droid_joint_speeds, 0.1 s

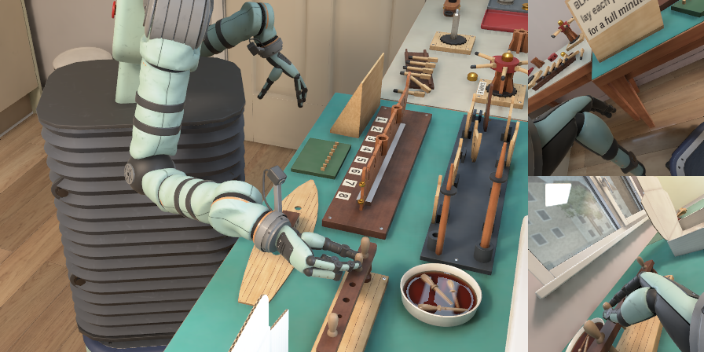R joints -4 -1 61 119 48 -36 73, 312 -612 97, 98 -11 -17, -12 -99 -5, 1, tips 13 30 105, 13 49 105, 5 37 59. L joints -7 12 -21 142 43 -115 61, 292 143 -20, -23 -14 -96, -97 9 22, 81, tips 13 10 103, 18 -89 104, 3 -90 105. Torso joints 175. Base. Camera 116 -1398 764, 7 84 -54, 100 -9 -1

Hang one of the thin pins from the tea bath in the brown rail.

[0.00, 0.00, 0.00, 0.00, 0.00, 0.00, 0.00, 0.99, 0.000, -0.020, 0.000, -0.001, 0.021, 0.000, 0.001, 0.001, 0.011, 0.00, 0.00, 0.00, 0.00, 0.00, 0.00, 0.00, 0.00, 0.000, 0.000, 0.000, 0.000, 0.000, 0.000, 0.000, 0.000, 0.000, 0.000, 0.000, 0.000, 0.00]
